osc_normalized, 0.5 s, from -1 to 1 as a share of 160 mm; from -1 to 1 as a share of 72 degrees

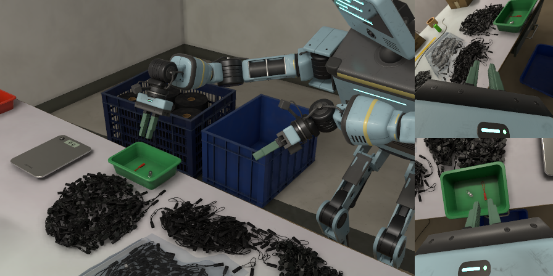R 676 -530 111, 49 7 -87, 16 -99 1, 18. L 596 -142 157, 66 -54 -52, -75 -45 -49, 21. Camera 1502 514 865, -63 -59 -51, -68 73 -1

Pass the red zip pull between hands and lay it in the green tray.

[-0.052, -0.005, 0.180, 0.000, 0.000, 0.000, 0.68, 0.000, 0.000, 0.000, 0.000, 0.000, 0.000, 0.61]
